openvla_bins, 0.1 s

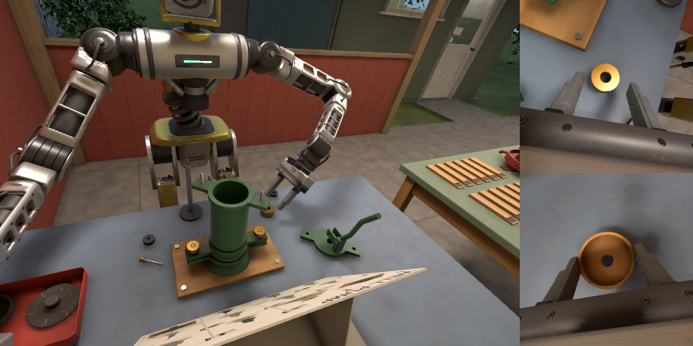R -415 355 341, 1 100 -6, -98 0 -17, 71. L 45 81 786, -63 77 14, -52 -55 66, 58. Base. Camera 570, 11 -80 -58

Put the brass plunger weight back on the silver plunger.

134 117 134 129 117 120 142 128 128 128 128 128 128 134 128 128 128
